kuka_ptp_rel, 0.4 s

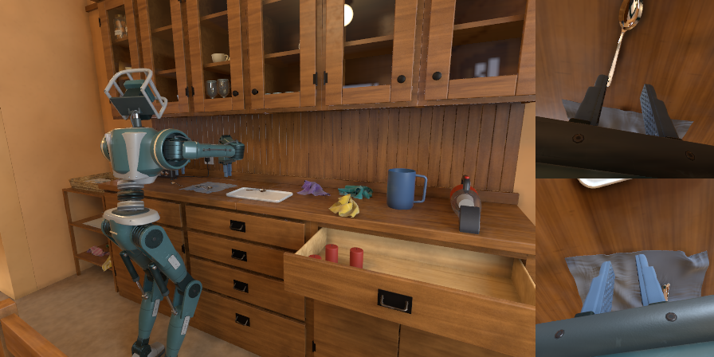R joints 83 21 -78 78 -98 97 140, 530 -90 279, 0 0 -100, -100 -9 0, 26. L joints 104 55 -110 99 97 -80 -49, 473 286 271, 1 -1 -100, 100 -2 1, 39. Torso joints 433. Base. Camera -770 -1289 599, 80 56 -20, 57 -82 -3

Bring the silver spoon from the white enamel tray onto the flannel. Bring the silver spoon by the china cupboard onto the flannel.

R: PTP_REL {A1 -0.98, A2 9.18, A3 0.57, A4 0.74, A5 -0.04, A6 -1.00, A7 -8.50}
R: GRIP(17.5)
L: PTP_REL {A1 -0.93, A2 2.63, A3 -0.41, A4 1.19, A5 -1.27, A6 0.85, A7 -3.31}
L: GRIP(32.9)
